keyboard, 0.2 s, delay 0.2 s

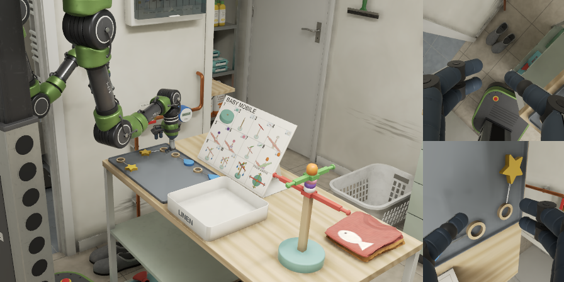R -175 877 1964, -29 82 49, -52 -57 64, 58, tips 0 -38 145, 12 37 147, -12 37 146. L -463 733 2161, -3 96 29, 95 12 -29, 25, tips 0 21 146, 12 -21 147, -12 -20 146. Base. Camera 964, 1 40 92, 100 -3 0

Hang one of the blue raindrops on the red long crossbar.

R> d34 f14 s8 k9 l6 L> x1
